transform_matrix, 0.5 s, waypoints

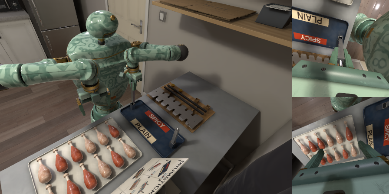R 405 -170 237, 0 0 -100, 0 100 0, 110. L 313 82 188, 0 0 -100, -99 -11 0, 16. Base. Camera 905 -268 754, -58 44 -68, 56 82 6
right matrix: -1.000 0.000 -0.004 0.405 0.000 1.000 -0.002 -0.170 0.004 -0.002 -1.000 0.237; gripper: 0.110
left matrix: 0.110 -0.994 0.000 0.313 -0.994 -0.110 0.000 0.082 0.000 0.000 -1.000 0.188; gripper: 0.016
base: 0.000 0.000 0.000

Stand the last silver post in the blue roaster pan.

right matrix: -1.000 0.000 -0.004 0.406 0.000 1.000 -0.002 -0.170 0.004 -0.002 -1.000 0.237
left matrix: 0.110 -0.994 0.000 0.314 -0.994 -0.110 -0.011 0.079 0.011 0.001 -1.000 0.166; gripper: 0.000
